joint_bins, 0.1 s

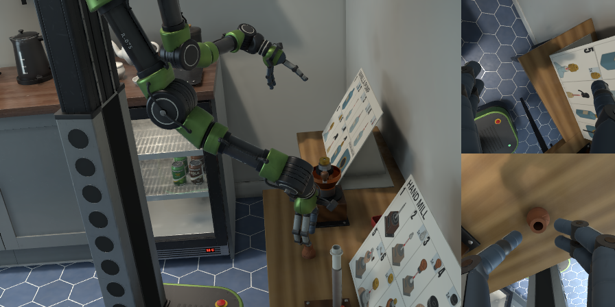R joints 4 16 49 45 -63 81, 528 -185 68, 0 0 -100, -27 -96 0, 38, tips 0 -28 145, 12 27 146, -12 27 147. L joints 64 -1 91 59 -73 79, 393 570 228, 38 18 -91, 88 -37 30, 126, tips 0 75 145, 12 -74 147, -12 -74 147. Torso joints 843. Base. Camera 670 -1432 974, -23 86 -45, 97 20 -10

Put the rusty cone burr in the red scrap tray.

128 134 112 133 135 119 66 128 132 128 128 124 128 128 123 128 128 128 128 128 128 128 255 128 128 128 128 128 128 128 128 128 128 128 128 128
